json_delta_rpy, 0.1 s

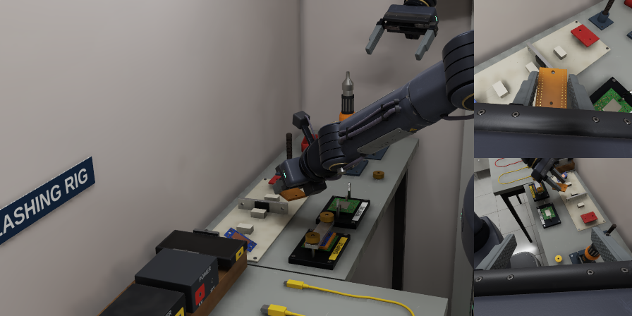R 360 -114 289, 23 78 -59, 96 -27 1, 110. L 496 224 82, 60 -53 -61, -66 -75 0, 43. Camera 69 1428 619, 38 -86 -35, -92 -39 -5

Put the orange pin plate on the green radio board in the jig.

{"left": {"position": {"x": -13.9, "y": -12.4, "z": 0.3}, "rotation": {"roll": -0.1, "pitch": 0.0, "yaw": -7.2}, "grip": 0.35}}
